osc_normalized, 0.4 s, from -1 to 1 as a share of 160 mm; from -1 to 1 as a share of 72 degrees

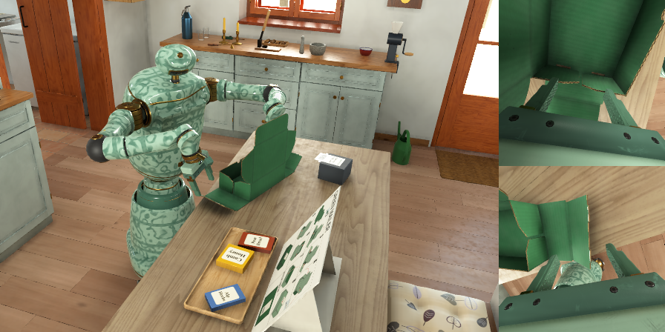R 540 -265 101, 15 27 -95, 15 -96 -25, 80. L 565 125 86, -1 1 -100, -100 1 1, 78. Base. Camera 1443 -1240 893, -52 71 -47, 80 60 4

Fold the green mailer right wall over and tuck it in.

[0.009, -0.056, -0.016, 0.008, 0.002, -0.059, -0.45, 0.000, 0.000, 0.000, 0.000, 0.000, 0.000, -0.47, 0.000, 0.000, 0.000]
